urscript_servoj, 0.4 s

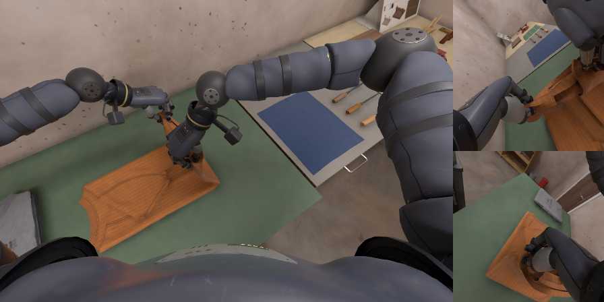R joints 91 12 -104 103 110 -49 -42, 349 96 1023, 3 -5 -100, -54 84 -6, 1, tips 14 38 125, 21 54 126, 3 54 126, -12 47 122, -27 48 109. L joints 63 64 -74 111 88 -44 -17, 502 193 1024, 7 -10 -99, -53 84 -12, 1, tips 15 -35 125, 22 -50 126, 5 -52 126, -13 -48 122, -28 -49 109. Torso joints 797. Base. Head 0 60. Camera 117 0 1491, 50 0 -87, 0 -100 0
servoj([1.5831, 0.2143, -1.8095, 1.7989, 1.9194, -0.8601, -0.7336]) # right
rq_move(252) # right
set_thumb([0.014, 0.038, 0.125]) # right
set_index([0.021, 0.054, 0.126]) # right
set_middle([0.003, 0.054, 0.126]) # right
set_ring([-0.012, 0.047, 0.122]) # right
set_little([-0.027, 0.048, 0.109]) # right
servoj([1.0979, 1.1210, -1.2829, 1.9386, 1.5348, -0.7672, -0.3005]) # left
rq_move(252) # left
set_thumb([0.015, -0.035, 0.125]) # left
set_index([0.022, -0.050, 0.126]) # left
set_middle([0.005, -0.052, 0.126]) # left
set_ring([-0.013, -0.048, 0.122]) # left
set_little([-0.028, -0.049, 0.109]) # left
set_torso([0.797])
set_base([0.000, 0.000, 0.0000])
set_head([-0.0009, 1.0511])

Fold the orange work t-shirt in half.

servoj([1.6020, 0.0658, -1.8046, 1.7708, 1.8689, -0.8324, -0.5855]) # right
rq_move(255) # right
set_thumb([0.019, 0.073, 0.108]) # right
set_index([0.019, 0.036, 0.117]) # right
set_middle([0.005, 0.045, 0.121]) # right
servoj([1.0414, 1.2943, -1.2499, 2.0004, 1.6870, -0.7259, -0.4697]) # left
rq_move(255) # left
set_thumb([0.019, -0.068, 0.109]) # left
set_index([0.019, -0.032, 0.117]) # left
set_middle([0.005, -0.042, 0.121]) # left
set_little([-0.028, -0.050, 0.109]) # left
set_base([0.000, 0.000, -0.0001])
